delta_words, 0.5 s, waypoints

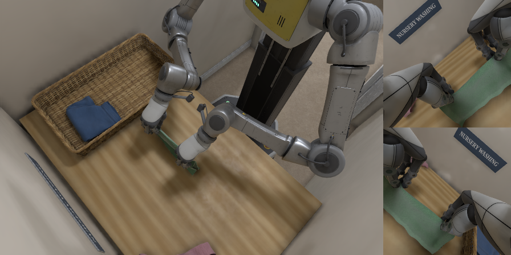R -80 976 492, -2 100 -1, -62 -2 -79, 1, tips 17 40 135, 25 56 136, 8 58 137, -11 51 132. L 32 976 378, -2 100 -1, 81 2 59, 1, tips 17 -39 135, 25 -55 136, 7 -58 137, -11 -51 132. Base. Camera 1089, 5 89 46, 100 -6 0

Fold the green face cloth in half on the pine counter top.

R left 17 down 31 near 15 tipaway 3 tipright 2 close 1t502520493i497488495m499492496r500500500 L left 16 down 31 near 16 tipaway 2 tipright 3 close 1t503478492i497512495m499508496r500500500 B500500500
